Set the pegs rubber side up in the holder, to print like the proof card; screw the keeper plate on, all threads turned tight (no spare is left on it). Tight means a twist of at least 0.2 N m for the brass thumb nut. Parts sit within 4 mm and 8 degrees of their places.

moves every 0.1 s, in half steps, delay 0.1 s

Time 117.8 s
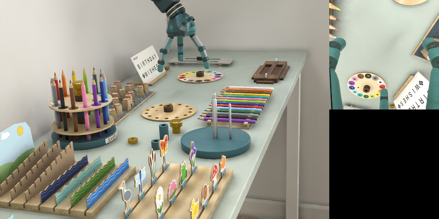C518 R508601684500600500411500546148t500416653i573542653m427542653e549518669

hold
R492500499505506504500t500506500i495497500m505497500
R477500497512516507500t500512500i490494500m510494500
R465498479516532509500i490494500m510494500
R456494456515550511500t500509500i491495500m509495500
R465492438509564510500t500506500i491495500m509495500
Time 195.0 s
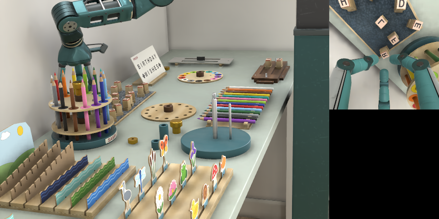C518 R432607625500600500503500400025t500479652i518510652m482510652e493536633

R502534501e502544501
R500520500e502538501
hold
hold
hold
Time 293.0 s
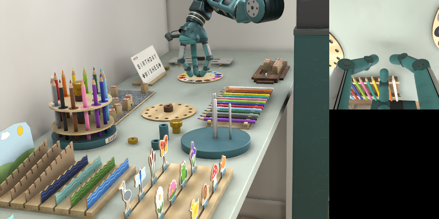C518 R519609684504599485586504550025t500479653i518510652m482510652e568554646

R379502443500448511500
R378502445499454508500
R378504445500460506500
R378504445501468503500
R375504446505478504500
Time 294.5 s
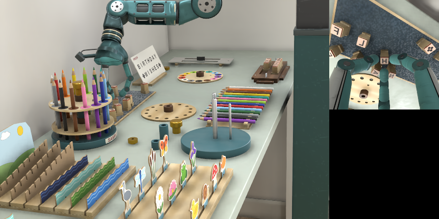C518 R455612647500600500537500593025t500479653i518510652m482510652e528551662

hold
R497510503t500498500i501501500m498501500
R497520503500498500500
R497520503
R497514501
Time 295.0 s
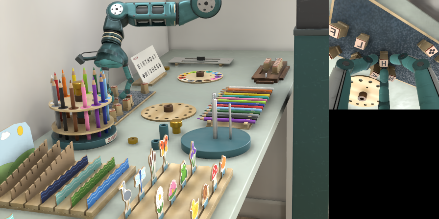C518 R455615648500600500536500593027t500478653i519511652m481511652e527550663

hold
R500502500
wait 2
R503500499t500502499i498499499m501499499
R504500500t500505498i494497498m506497498
Rt500501500i499499500m501500500
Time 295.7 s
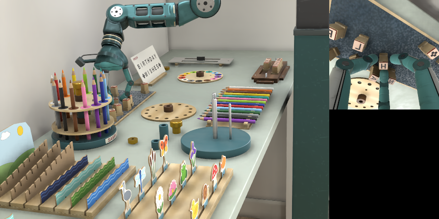C518 R455616648500600500536500593028t500477653i519511652m481511652e527550663

Rt500503499i496498499m504498499
Rt500505498i493496497m506496497
Rt500508497i491495495m509495496
Ri492495496
hold
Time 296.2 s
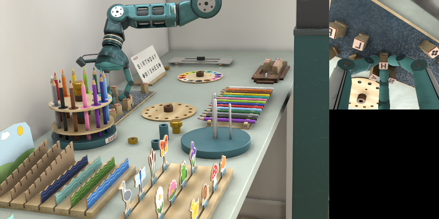C518 R455616648500600500536500593018t500481651i515508651m486508650e527550663

Rt500504499i496498499m502499500
Rm502499499
Ri496497498
hold
hold
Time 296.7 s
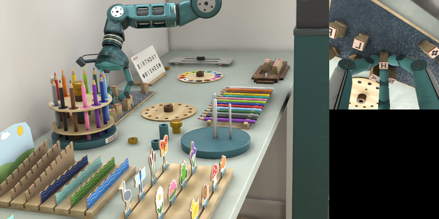C518 R455616648500600500536500593018t500482652i515509651m486508651e527550663

hold
hold
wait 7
R500484500
R500468500
R500452500
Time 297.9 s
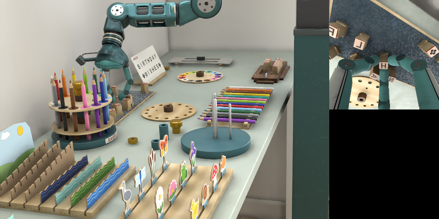C518 R455614648500600500536500593018t500482652i515508651m486508650e528550663

R501448503
R496466514505496504500
R492488529509490510500
R494500541514476519500
R506500548518460525500
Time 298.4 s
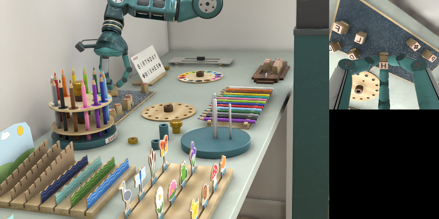C518 R454606652494600504532498595018t500482652i515508651m486508650e528551663

R540498545521442528500
R570496540521434528500
R579496539519438523500t500505498i496496498m503498499
R576498540517448516500t500506497i494495497m504498498
R585500540518454514500t500507497i493495497m505497498
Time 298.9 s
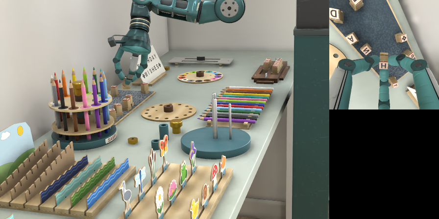C518 R467605664467594510484484597018t500482652i515508651m486508650e545555664

R601500538520452515500i493494496m506497497
R613500541522450509500i493494496
R611500551526448504500i493494496
R589500572530452506500i493494496m505497498
R568500591532460511500i493494496
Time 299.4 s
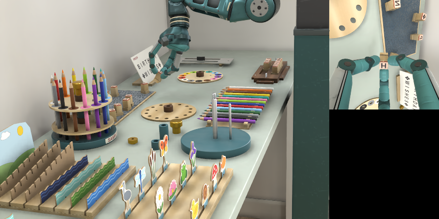C518 R491605674455589510450466579017t500482651i514508651m486508650e569555657

R565502599526474511500i493494496
R574502594518490508500i493494496
R593502573511506505500i493494496
R608502552509510499500i493494496
R615500535518490484500i493494496
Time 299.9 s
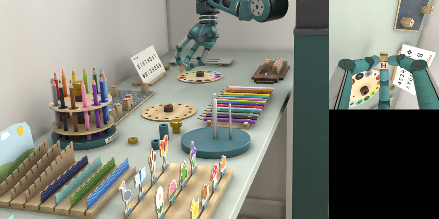C518 R513605697445582517441448562017t500482651i514508651m486508651e571553644

R610498528527466466500i493494496
R598496530529446451500i493494496
R588498534527434446500i493494496
R584500542527428451500i493494496
R588504550528426458500i494494496
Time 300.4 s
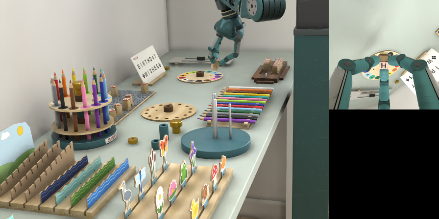C518 R540604704467593517409464520017t500482651i514508651m486508651e568552637

R586504558520432463500i494494496
R583504567511438463500i494494496
R575504579502446464500i494494497
R571504584497450466500i494494497
R568504570489450465500i494494497
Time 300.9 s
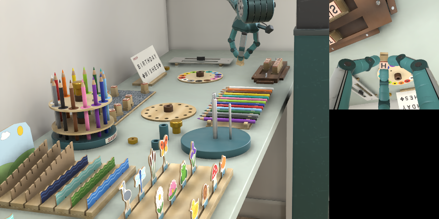C518 R562606720488598513407493464017t500482651i515508651m486508650e561553639

R568506544482452464500i493494496
R562504513482464471500i494494496
R550500488485478479500i494494496
R534498482489488485500i494494496
R521502485493494491500t500504498i497496498m501499499
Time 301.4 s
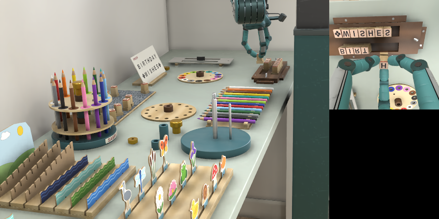C518 R578606725510599497423506436017t500482651i514508651m486508650e558555649

R509516493i497496498
R503530499i497496498
R499532502i496495498
R500526500i496495498
R500516500i496495498
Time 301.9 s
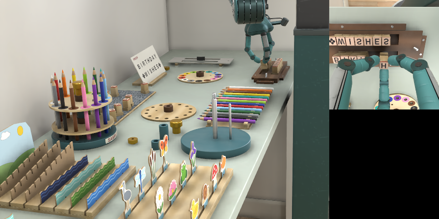C518 R580612723513599495425506435018t500482651i515509651m486508650e557555648

Rt500505498i496495497m503499499
Ri496495497
Ri496495497
Ri495495498m503498499
R500500504500496500500t500506498i495495498
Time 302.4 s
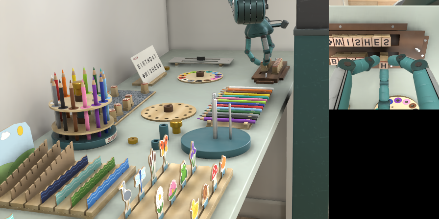C518 R580613723513599495425507435018t500482651i515508651m486508650e557555648

R502500510500494500500i495494497m504498498
R504502510500494500500i495494496
R502504505i495494496
R499506502t500506497i495494497
R497504503i495494497
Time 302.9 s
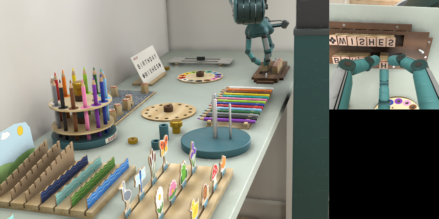C518 R581614725513599496427507432017t500482652i515508651m486508650e557555649

R495502502t500505498i497495499m501500500
R495502502i496495498
R497504501500500504500i496495498
R503504499502500510500i496495497m502499499
R507506499504500512500i495495497
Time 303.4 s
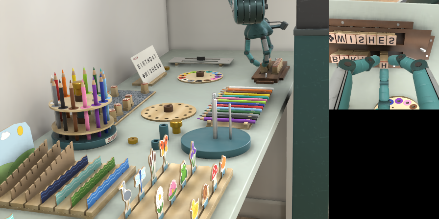C518 R580615725511599496427505432018t500482651i515509651m486508651e557555650

R508508497504500512500i495495497m503499499
R508508497504500510500i495495497m503499499
R506506496t500505497i495494497m503499499
Ri495494497m503499499
Ri495494497m503499499
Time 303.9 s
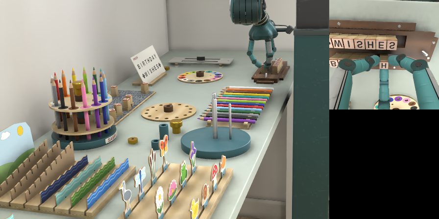C518 R581616725503600499426501432018t500482651i515509651m486508651e555555648

Ri495494497m503499499
Rt500504498i496495497m502499499
Rt500502499i498498499m501500499
R500498500t500499500i501500500m499500500
R500490500
R500480500
R500470500t500501500
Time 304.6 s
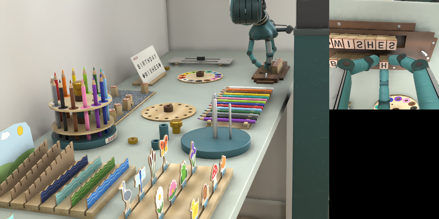C518 R581616725503600499427502432020t500481651i516509652m485508650e555555648

R497466501
R487476510501498503500i499499500
R474490520501494503500
R450498510497492503500t500501499
R427498493491492505500i498499499
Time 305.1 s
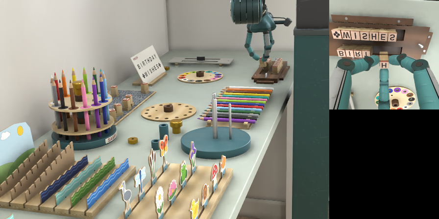C518 R579610727502600500428501431020t500481651i516509652m485508651e556555649

R406498470489488506500t500502499
R394496454488484508500
R389496445488480508500
R387498444488476508500i498499499
R385500448489472506500
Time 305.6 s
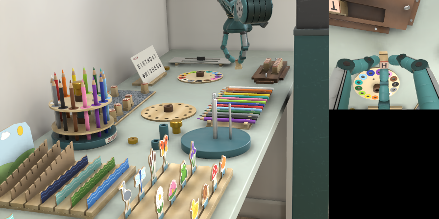C518 R555609719498600491437492423019t500481651i516509652m485508651e562555647

R384500450490470504500
R381500453492470503500
R381500453493472501500
R379500452494476498500
R379502452497478497500i498499499
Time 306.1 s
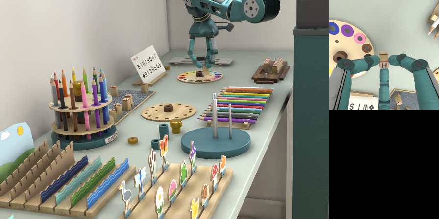C518 R525609705500599484459485410019t500481651i516509652m485508651e566555654

R379502452501482498500
R380502450503484499500t500502500
R379502452504488495500i497499499
R378502454504494491500
R378502456504496491500
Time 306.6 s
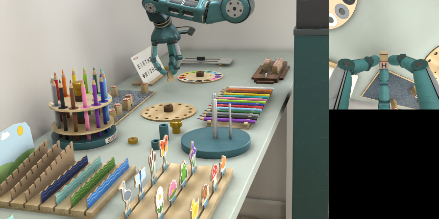C518 R494609693507599486473488404019t500481651i516509651m485508651e548555665

R379502458504494495500
R381504459506490502500t500502499
R383504458507488509500
R391504459508486516500
R404504460509484519500
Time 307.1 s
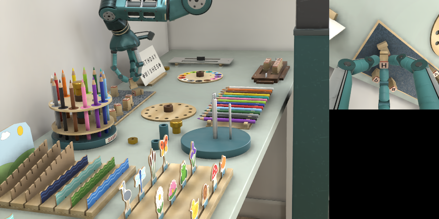C518 R463610682510599492479494402019t500482651i516509651m485508651e519547665

R429504457508486516500i497498498
R453504452508488512500
R477506456
R492504466504496502500
R501502483t500502498
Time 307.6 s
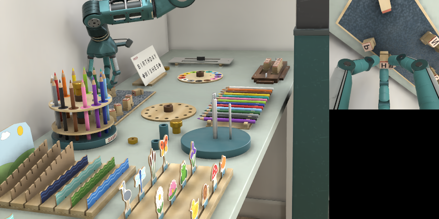C518 R446612670499600500491499400019t500482651i515509651m485508651e509541658

R502500494
hold
Ri497499499
R500498500
R499486493500498500500
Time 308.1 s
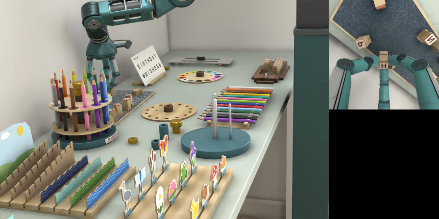C518 R446612668500600500492500400019t500481650i515509651m485508651e509541657

R496468483500496500500
R492446473498492499500t500502500
R490428466498490499500i497499500
R488418460500490500500
R489414459501490498500
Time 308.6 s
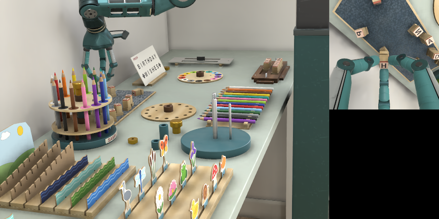C518 R444601663500600500496500400019t500481651i515509651m485508651e509541655

R489422463501490498500
R492434468498492499500
R494452478498494499500
R494464484500496500500i497499498
R497480492
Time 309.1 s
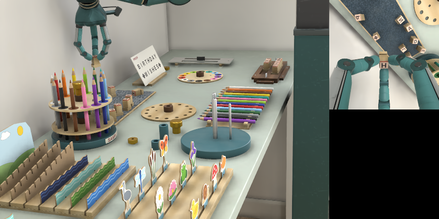C518 R442584655500600499504499400019t500481651i515509652m485508651e506538651

hold
hold
Rt500503499
R500502500t500501499i499499498m499500500
R500514506
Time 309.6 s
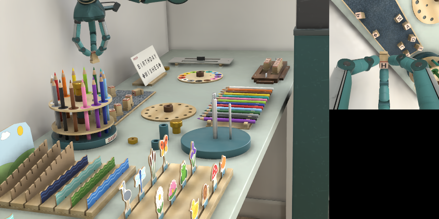C518 R442581653500600500505500400019t500481651i515509651m485508651e505537650

R501534513
R504558521i499500499
R504576526500502500500i499500500
R504586528
R504588528500502500500t500501500
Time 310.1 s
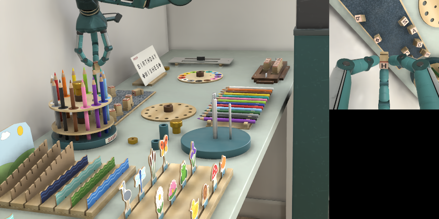C518 R442589656500600500505500400020t500481651i516509650m485509651e507539652

R505578524500502500500t500500499
R504562517t500500499i499500500
R502546512t500500499
R501532507t500500501
R501516503t500500501i499500501
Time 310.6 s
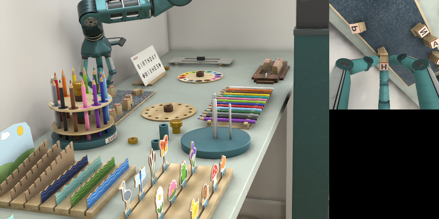C518 R443609662501600500503500400020t500481650i516509651m485509651e507539654

R500506500
hold
R500500500
R500498500
R499486493i500500499
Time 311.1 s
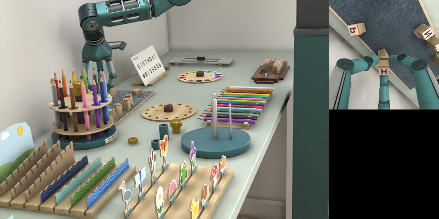C518 R443612663500600500503500400021t500480651i516509652m485509651e507539654

R495468485
R492444473
R491426464
R489416459502498501500
R487412458
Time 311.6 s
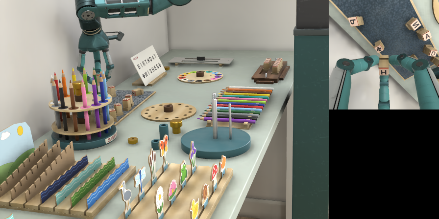C518 R442602658500600500503500400021t500480651i516509651m485509651e507539652

R488420460
R492434468
R493452475
R496464483
R497480492
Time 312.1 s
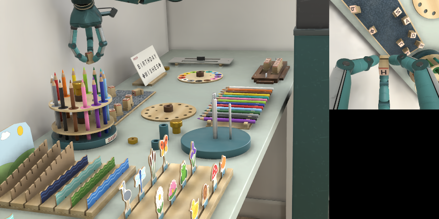C518 R439583648500600501504501400021t500480651i516509651m485509651e503535647

R499494497
hold
hold
R504516512
R505534524
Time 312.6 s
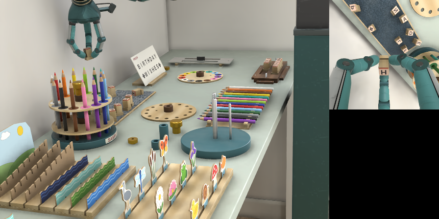C518 R439581647500600501504501400021t500480651i516509651m485509651e502534647

R511560535
R511576541
R512588544
R510586543
R509576536
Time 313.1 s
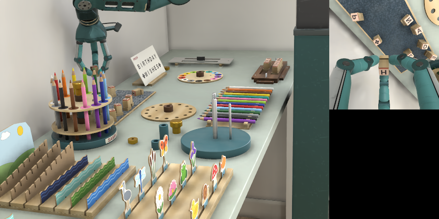C518 R441596656500600500504500400021t500480651i516509651m485509651e506538651

R506562526
R506546518
R504532510
R502516505
hold
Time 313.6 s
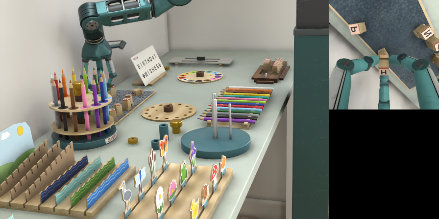C518 R443612663500600500504500400021t500480651i516509651m485509651e507539654

hold
hold
R499484493
R494464482
R490442472498500499500
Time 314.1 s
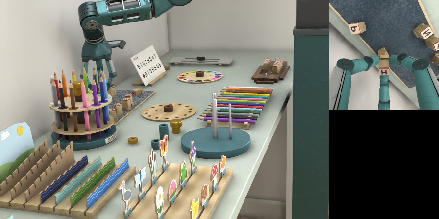C518 R443611662500600501504501400021t500480651i516509651m485509651e507539654

R489426463
R489414459
R489414459
R489422463
R492436468
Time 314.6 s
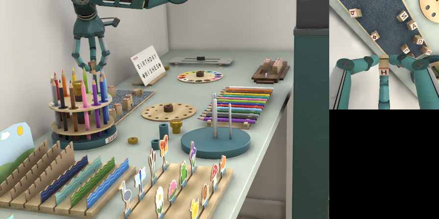C518 R440590652500600500504500400021t500480651i516509651m485509651e505537650

R493452475500498500500
R496466483
R497480492
hold
hold
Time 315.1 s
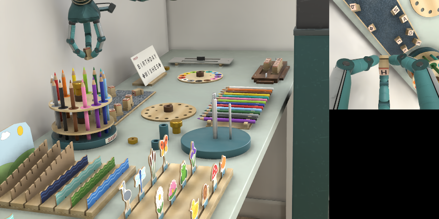C518 R439580647500600500505500400021t500480651i516509651m485509651e502534647

hold
R504518512
R508536523500502500500
R511560535
R511576541500504500500
R512588544
